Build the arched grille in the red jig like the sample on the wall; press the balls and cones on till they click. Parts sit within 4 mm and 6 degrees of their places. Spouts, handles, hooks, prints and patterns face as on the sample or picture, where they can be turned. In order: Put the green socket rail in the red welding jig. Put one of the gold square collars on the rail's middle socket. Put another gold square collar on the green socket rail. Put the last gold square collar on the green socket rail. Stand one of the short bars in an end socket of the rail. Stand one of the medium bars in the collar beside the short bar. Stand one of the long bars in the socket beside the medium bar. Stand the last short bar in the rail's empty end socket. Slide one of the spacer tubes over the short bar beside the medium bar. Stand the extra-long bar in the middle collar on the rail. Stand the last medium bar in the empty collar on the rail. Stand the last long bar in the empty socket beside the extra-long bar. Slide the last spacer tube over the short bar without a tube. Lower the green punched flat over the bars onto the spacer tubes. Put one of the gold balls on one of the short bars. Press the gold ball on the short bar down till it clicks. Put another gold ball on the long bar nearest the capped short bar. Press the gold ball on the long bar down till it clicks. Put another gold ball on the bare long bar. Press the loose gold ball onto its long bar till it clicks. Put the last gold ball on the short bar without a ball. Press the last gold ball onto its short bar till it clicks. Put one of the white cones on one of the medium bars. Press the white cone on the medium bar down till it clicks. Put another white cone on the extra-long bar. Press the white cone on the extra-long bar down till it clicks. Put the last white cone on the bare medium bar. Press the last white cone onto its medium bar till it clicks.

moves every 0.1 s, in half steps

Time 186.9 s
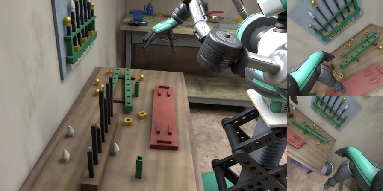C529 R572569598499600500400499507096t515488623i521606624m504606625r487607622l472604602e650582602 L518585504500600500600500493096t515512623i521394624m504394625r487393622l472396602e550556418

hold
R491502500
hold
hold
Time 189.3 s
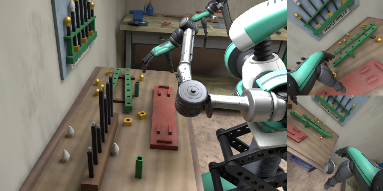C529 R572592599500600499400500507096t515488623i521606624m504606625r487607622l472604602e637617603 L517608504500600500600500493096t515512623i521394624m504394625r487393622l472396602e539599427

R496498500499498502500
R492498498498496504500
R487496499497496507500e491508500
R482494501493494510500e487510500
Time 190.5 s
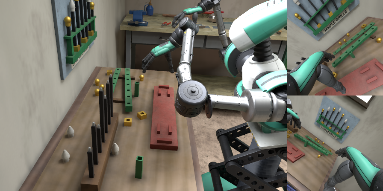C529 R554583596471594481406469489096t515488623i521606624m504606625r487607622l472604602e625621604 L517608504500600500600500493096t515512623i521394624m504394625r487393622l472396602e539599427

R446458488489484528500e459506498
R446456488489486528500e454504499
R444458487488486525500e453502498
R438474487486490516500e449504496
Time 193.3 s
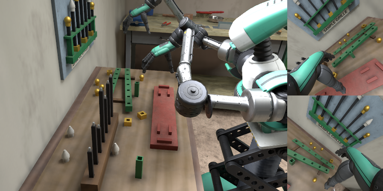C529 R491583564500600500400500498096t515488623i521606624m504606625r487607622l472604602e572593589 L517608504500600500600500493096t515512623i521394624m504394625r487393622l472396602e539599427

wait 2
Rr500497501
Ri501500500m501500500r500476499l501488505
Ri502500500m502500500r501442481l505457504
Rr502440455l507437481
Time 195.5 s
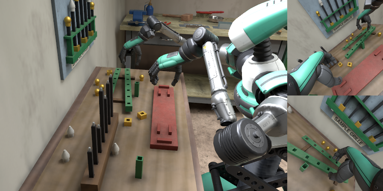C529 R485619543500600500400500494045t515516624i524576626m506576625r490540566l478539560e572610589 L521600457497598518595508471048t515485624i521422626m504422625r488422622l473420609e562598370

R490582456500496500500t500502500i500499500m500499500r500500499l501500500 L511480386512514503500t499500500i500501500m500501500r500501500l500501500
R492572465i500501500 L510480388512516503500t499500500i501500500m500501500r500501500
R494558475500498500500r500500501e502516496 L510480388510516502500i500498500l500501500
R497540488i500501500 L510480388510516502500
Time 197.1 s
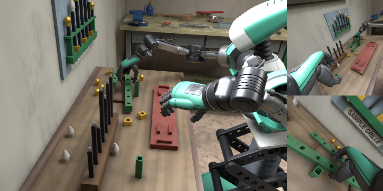C529 R483637535500600500400500492042t515518624i524575625m506575625r490540566l479539560e572616587 L527587388500590543581525447042t515482624i521424625m504425625r488424622l472422609e617591351

hold
hold
R500510500
R501522498497498501500
R501526498
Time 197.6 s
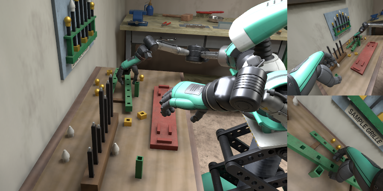C529 R483640535500600500400500491042t515518624i524575625m506575625r490540566l479539560e573617587 L527587388500591542581525447042t515482624i521424625m504425625r488424622l472422609e617591351

R500520500t500503500i500497500m500497500
R500514500t500505500i500495500m500495500
R500510500t500505500i500495500m500495500
Rt500504500i500495500m500495500
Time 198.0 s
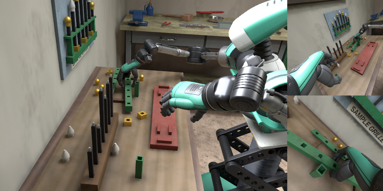C529 R483643535499600499400499491033t515522624i524571625m506571625r490540566l479539560e573618587 L527587388500591542581525447042t515482624i521424625m504425625r488424622l472422609e617591351

Rt500504500i500495500m500495500
Rt500504500i500495500m500495500
Rt500499500i500495500m500495500
Rt500506499i500497499m500497499
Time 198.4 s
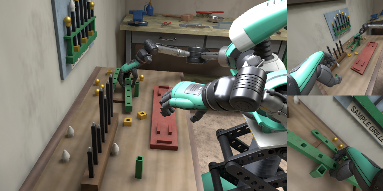C529 R483643535499600499400499491027t515524625i524566626m507566626r490540566l479539560e573618587 L527587388500591542581525447042t515482624i521424625m504425625r488424622l472422609e617591351

Rt502521494i499491497m499491496r500500498l500500498
Rt503535487i498485495m499486493r500500497
Rt504538484i498483494m499483492l500500497
Ri497482493m499482492r500500497
Rr500500497l501501497
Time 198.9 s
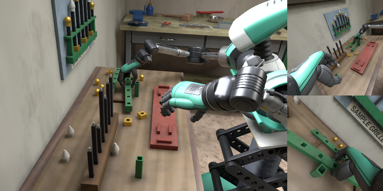C529 R483643535500600499400499491023t515527624i523565625m506565625r490540563l479539556e573619587 L527587388500591542581525447042t515482624i521424625m504425625r488424622l472422609e617591351

Rr500500497
Rr500500497l501501498
Ri499481494r500500497l500500498
R500496500
Rr499501498l500500498
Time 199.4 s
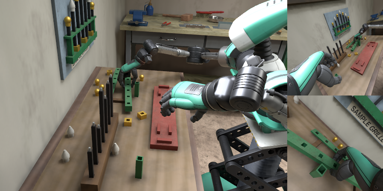C529 R483643535500600499400500491023t515527624i524565625m505565625r491540559l479540553e573618587 L527587388500591542581525447042t515482624i521424625m504425625r488424622l472422609e617591351

hold
hold
R500480500r500501499l500501499
R501460494
R502432472500502500500
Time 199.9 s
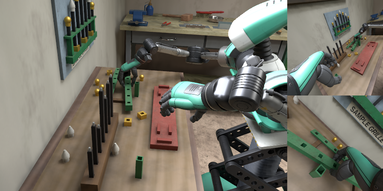C529 R483641535500600499400500491024t515527624i525565625m505566625r490541557l478541552e573618587 L526587388500591542581525447042t515482624i521424625m504425625r488424622l472422609e617591351

R506410445500504500500r500501499l500501499
R512410422500506500500
R522426411500506500500
R543452408500506500500r499501499e465482462
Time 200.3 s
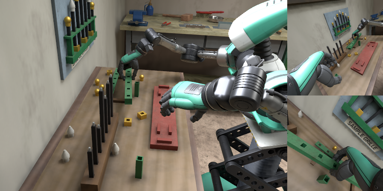C529 R485626521500600499400500495024t515527624i525565625m506566625r490542556l478542551e564613579 L526587388500591542581525447042t515482624i521424625m504425625r488424622l472422609e617591351

R563468412e476488471
R580484418500506500500e484498477
R588496424500506500500e487504476
R592504430500506500500e487506476
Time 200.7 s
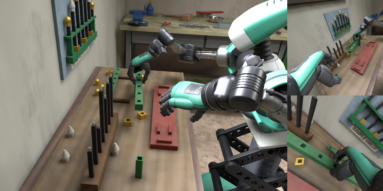C529 R499623504500600499400500499024t515527624i525565626m506566625r489542556l478542551e560612574 L526587388500591542581525447042t515482624i521424625m504425625r488424622l472422609e617591351

R593510433501504498500e485496480 L503500499
R594514436501504498500e483474483
R590518438501506498500e483454485
R576526450e486452487
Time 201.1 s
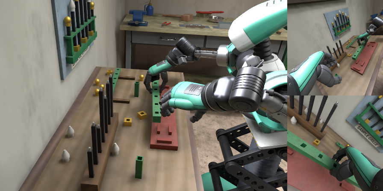C529 R518627490499600500400499502024t515527624i525565626m506566625r489542556l478542551e557608570 L526587388500591542581525447042t515482624i521424625m504425625r488424622l472422609e617591351

R560534462499504497500e490460489
R534532478499504497500e494480493
R512524492e498498499
R502512501e501504503
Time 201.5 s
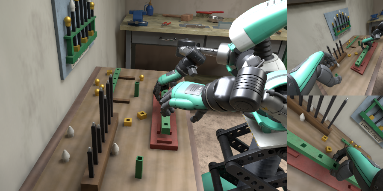C529 R526634485500600499400500505024t515527624i525565626m506566625r489542556l478542551e555604568 L527587388500591542581525447042t515482624i521424625m504425625r488424622l472422609e617591351

R501504503i496480493m500482492r500501500
hold
hold
hold
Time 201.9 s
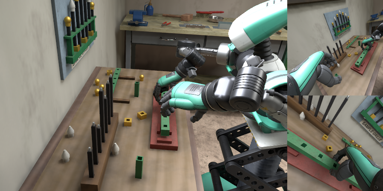C529 R526635485500600499400500505024t515527624i523565626m507566625r490543556l478542551e555604569 L527587388500591542581525447042t515482624i521424625m504425625r488424622l472422609e617591351

hold
hold
R502498501499500502500
R502504501500502504500
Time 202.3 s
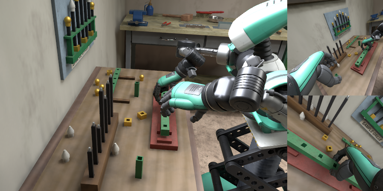C529 R525635485500600499400500505024t515527624i523565626m507566625r490543556l478542551e555604569 L527587388500591542581525447042t515482624i521424625m504425625r488424622l472422609e617591351

R502510501
R502510501
R502510501
R502510501
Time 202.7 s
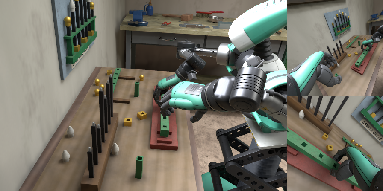C529 R525639485499600499400499506023t515527624i523565626m507566625r490543556l478542551e556606569 L527587388500591542581525447042t515482624i521424625m504425625r488424622l472422609e617591351

R502510501
R502514501
hold
hold
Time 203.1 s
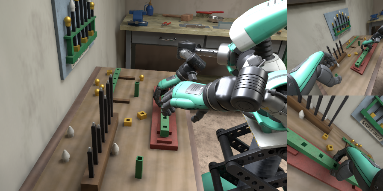C529 R526640485498600499400498506023t515527624i523565626m507566625r490543556l478542551e556607569 L527587388500591542581525447042t515482624i521424625m504425625r488424622l472422609e618591351

hold
hold
hold
hold
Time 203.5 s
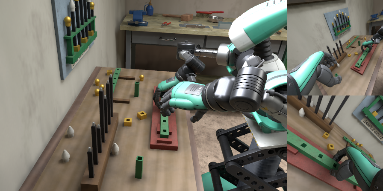C529 R526641485499600499400499506023t515527624i523565626m507565625r490543556l478542551e556607569 L527587388500591542581525447042t515482624i521424625m504425625r488424622l472422609e617591351

hold
R500502500t502519494i499490497m499491496
Rt500501500i500499500m500499500
R502502501t500499500i500501500m500501500
Rt500499500i500502500m500502500
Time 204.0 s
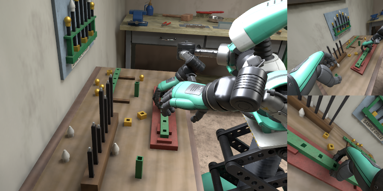C529 R526641485498600499400498506027t515524624i523567626m506567626r490543556l478542551e556607569 L527587388500591542581525447042t515482624i521424625m504425625r488424622l472422609e617591351

Rt500499500i500502500m500502500
R500498500t500498500i500503500m500503500
R500484500t500493500i500508500m500508500r500498504l500498503
R499464502500502500500r500499503
R491444514497512501500t500496500r500498507l501498506e497462501
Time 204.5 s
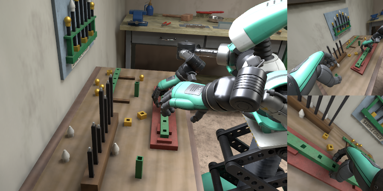C529 R526638486499600499400499506040t515519624i523574626m506574626r490542558l478540553e556606569 L527587388500591542581525447042t515482624i521424625m504425625r488424622l472422609e617591351

R480432528496522503500r500500504l501500504e503436512
R462438553496528503500r500500504l501500503e516426532
R448454575496530503500r500500502l500500502e528448544
R439474589496532503500r500500502e532484550
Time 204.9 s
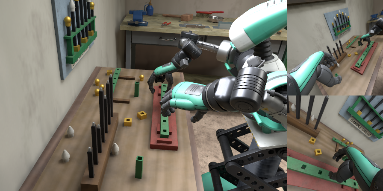C529 R519627495497600497403497524043t515518624i523576626m506576626r490541563l479540557e559594574 L527587388500591542581525447042t515482624i521424625m504425625r488424622l472422609e617591351

R435488593496530505500l500500502e533500544
R435500593496530503500r500500502e532506541
R435504593496530503500r500499501l501500501e530504536
R435506591497530505500r500499501
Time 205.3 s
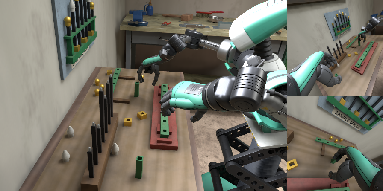C529 R505626514494600495410497544043t515518624i523576626m506576626r490541565l478540559e565595583 L527587388500591542581525447042t515482624i521424625m504425625r488424622l472422609e618591351

R435508591497532505500
R435506591496532505500l500499500
R435506591496530505500
R435506591497530505500
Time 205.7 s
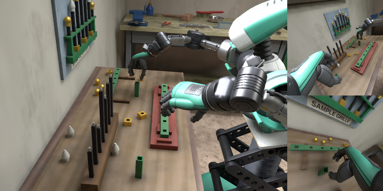C529 R492627533490599494422496563043t515518624i523576626m506576626r490540566l478539559e569597587 L527587388500591542581525447042t515482624i521424625m504425625r488424622l472422609e618591351

R435506591498530504500e503500504
R435506591496530503500e498498499
R435506591496530505500e494500495
R436506589497532505500
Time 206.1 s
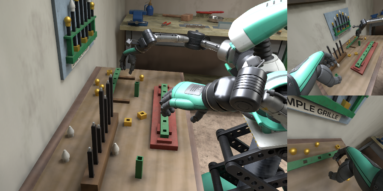C529 R479629552487599494437497578043t515518624i523576626m506576626r490540566l478539559e569597587 L527587388500591542581525447042t515482624i521424625m504425625r488424622l472422609e617591351

R436506589497532505500
R436506589497530505500
R436510589496530505500
R435518587496530505500
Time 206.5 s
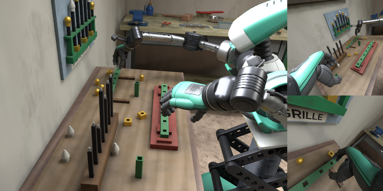C529 R466630571483598494456498590043t515518624i523576626m506576626r490540566l478539559e564598582 L527587388500591542581525447042t515482624i521424625m504425625r488424622l472422609e617591351

R437526583497530505500
R447536570497530505500
R461542550497528505500
R478540527500520504500
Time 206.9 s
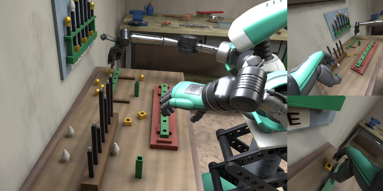C529 R455637586480598495476500597043t515518624i523576626m506576626r490540566l478539559e557599572 L527587388500591542581525447042t515482624i521424625m504425625r488424622l472422609e617591351

R492530507501510503500
R498516499
hold
hold
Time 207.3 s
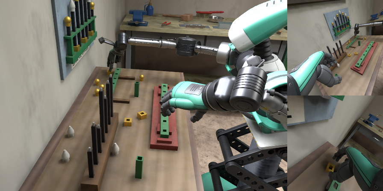C529 R454642587478598496480499598043t515518624i523576626m506576626r490540566l478539559e555601569 L527587388500591542581525447042t515482624i521424625m504425625r488424622l472422609e617591351

R501500498
hold
hold
hold
R497502496498500499500
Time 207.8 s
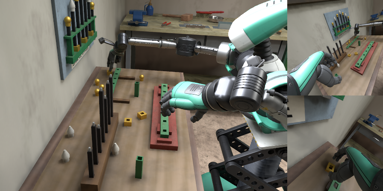C529 R454642587478598496480499598043t515518624i523576626m506576626r490540566l478539559e556601570 L527587388500591542581525447042t515482624i521424625m504425625r488424622l472422609e617591351

R494508493496502498500
R494518493
R499526497t500503500i501496500m500497500
R500526500t500505500i501494500m500494500
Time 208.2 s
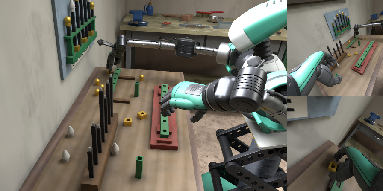C529 R453645586479598495481501598042t515518624i523575626m506575626r490540566l478539559e554602567 L527587388500591542581525447042t515482624i521424625m504425625r488424622l472422609e617591351

R502520501t500505500i500494500
Rt500505500i500493500m500494500
Rt500504500i500493500m500494500
Rt500504500i500493500m500494500
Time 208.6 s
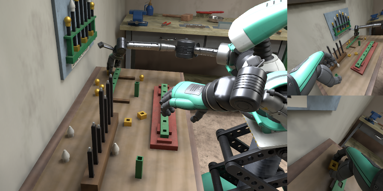C529 R453648586479598495481501598028t515524625i524567626m506568626r490540566l478539559e555604567 L527587388500591542581525447042t515482624i521424625m504425625r488424622l472422609e617591351

Rt500499500i500498500m500494500
R500500500t501504499i499497499m500498499
Rt501510498i499495498m500498498r500500498l501501499
Rt501515497i499494498m500497498r500500497l501501497
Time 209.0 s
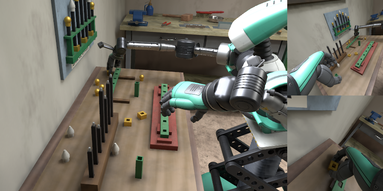C529 R453648586479598495481501598027t515523624i524565626m506565626r490540565l479539559e554604567 L527587388500591542581525447042t515482624i521424625m504425625r488424622l472422609e617591351

hold
Ri499493498m499495498r500500497l501500497
Rr500500497
R500496500t501512497l500500498
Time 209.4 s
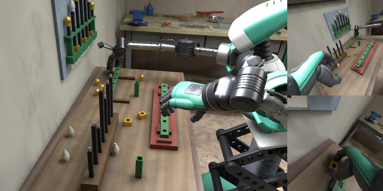C529 R453648586479598495481501598025t515525624i524565626m506566625r490540561l479540555e554604567 L527587388500591542581525447042t515482624i521424625m504425625r488424622l472422609e617591351

R503482499500494500500t501511497r500500497l500500498
R508464493500488500500
R530452474500480500500t501511498r500501497l500501498e535484558
R554448455500474500500i499494499m500496499l500501498
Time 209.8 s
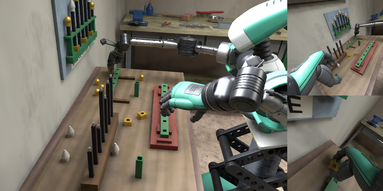C529 R457641582480598493471501596025t515524624i524565626m506565625r490541558l479540553e558602573 L526587388500591542581525447042t515482624i521424625m504425625r488424622l472422609e617591351

R575456438500470500500r500501498
R584468429500468500500t501511498r500501498l500501499
R587478421498468499500
R588482420498466499500e553496551
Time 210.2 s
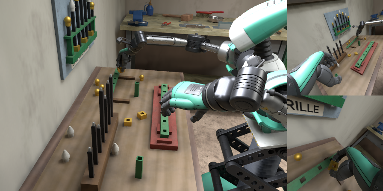C529 R473635567480597489451500587026t514525624i523565626m506566625r490542556l478541551e570602588 L527587388500591542581525447042t515482624i521424625m504425625r488424622l472422609e617591351

R586484419499466497500r499502499l500501499
R584486418499468497500
R582484414498468499500
R579484411498466499500
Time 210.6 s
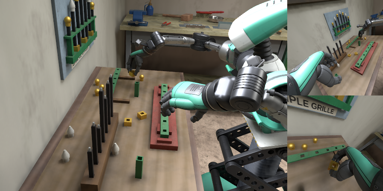C529 R490632550483597485432499574026t514525624i523565626m506566625r489543555l478542551e578601595 L527587388500591542581525447042t515482624i521424625m504425625r488424622l472422609e617591351

R576486407499466497500
R571486405499466497500e502492501
R565486402498468499500e494490495
R562484399498468499500e484492488
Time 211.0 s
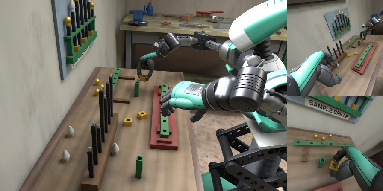C529 R504629531487598482417499556026t514525624i523565626m506566625r489543555l478542551e580600595 L527587388500591542581525447042t515482624i521424625m504425625r488424622l472422609e617591351

R560486395500466500500e474494481
R555486396500466500500
R552488394501468498500
R550488393499468497500
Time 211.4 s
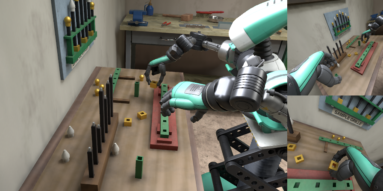C529 R515627509492598481407499536026t514525624i523565626m506566625r489543555l478542551e573599590 L527587388500591542581525447042t515482624i521424625m504425625r488424622l472422609e617591351

R550494393498466499500e453494454
R548502397500466500500e456496453
R541516411500468500500e463502456
R532530431500470500500
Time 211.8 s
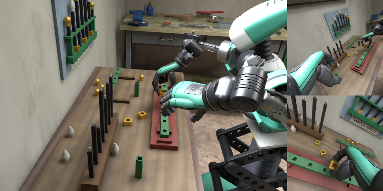C529 R524628489497598479401499513026t514525624i523565626m506566625r489543555l478542551e563598581 L527587388500591542581525447042t515482624i521424625m504425625r488424622l472422609e617591351

R519538460498480499500
R508532484497488501500
R501518498
hold
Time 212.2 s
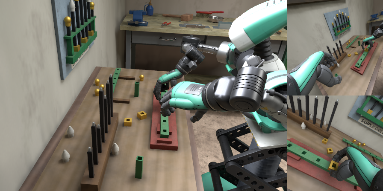C529 R526634486498598479400499505026t514525624i523565626m506566625r489543555l478542551e562602579 L527587388500591542581525447042t515482624i521424625m504425625r488424622l472422609e617591351

hold
hold
hold
R499502502498504499500
R497504501498506499500
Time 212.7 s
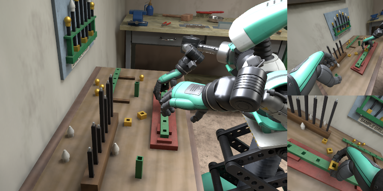C529 R526634486498597478400499507026t514525624i523565626m506566625r489543555l478542551e562602579 L527587388500591542581525447042t515482624i521424625m504425625r488424622l472422609e617591351

R497506501498506499500
R500504500
hold
R502500501
hold
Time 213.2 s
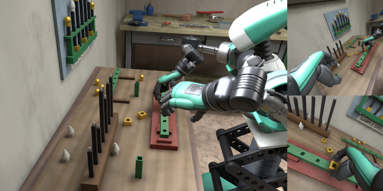C529 R525635486498597477400500509026t514525624i523565626m506566625r489543555l478542551e562603579 L527587388500591542581525447042t515482624i521424625m504425625r488424622l472422609e617591351

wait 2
R500500500t500505499i500497499m500498499
R500502500t500499500i500499500m500499500
Ri500501500m500501500
Rt500499500i500502500m500502500
Rt500498500i500503500m500503500
R500498500t500497500i500503500m500503500
